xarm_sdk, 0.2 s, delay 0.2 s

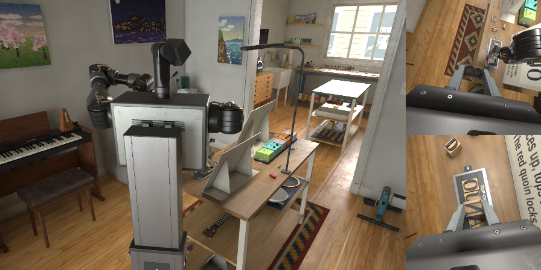R 610 -151 68, 41 -26 -88, -53 -85 0, 41. L 509 106 364, 48 -28 -83, -50 -87 0, 41. Base. Camera -956 -242 893, 92 8 -38, 9 -100 1
right.set_servo_cartesian([609.6, -150.6, 67.6, 179.9, -28.9, -31.9])
right.set_gripper_position(314)
left.set_servo_cartesian([509.2, 106.2, 363.7, -179.7, -33.9, -30.2])
left.set_gripper_position(314)
base.move(0.0, 0.0, 0.0)

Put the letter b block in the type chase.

right.set_servo_cartesian([609.3, -149.9, 61.2, 179.8, -28.9, -32.4])
right.set_gripper_position(238)
left.set_servo_cartesian([509.1, 106.1, 363.7, -179.7, -34.0, -30.2])
left.set_gripper_position(237)
base.move(-0.1, 0.0, 0.0)
